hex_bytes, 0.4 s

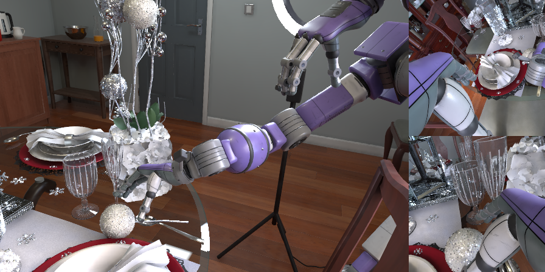R -155 456 642, -56 72 -41, -64 -6 77, 95, tips 15 -10 124, 21 98 126, 4 103 125, -12 104 122. L 190 134 560, 0 100 0, 91 0 41, 96, tips 15 12 123, 21 -106 124, 4 -106 125, -13 -107 122. Camera 541, 2 40 92, 100 -4 0

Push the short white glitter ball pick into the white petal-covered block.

7B48529E9800800800000800800800800800800800800800800800800800800800800800800000800800800800800800800800800800800800
